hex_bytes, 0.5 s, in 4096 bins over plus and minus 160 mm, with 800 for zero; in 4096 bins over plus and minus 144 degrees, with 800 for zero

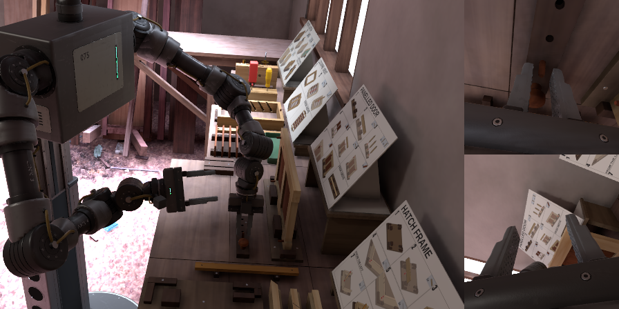R -3 677 1046, 99 -10 13, 15 88 -45, 56. L 107 969 1240, 0 97 -26, 100 0 -1, 22. Base. Camera 1015, 3 49 87, 100 -7 0

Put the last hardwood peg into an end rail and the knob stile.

8008008008008008007C8803805824800800800FFF800800800
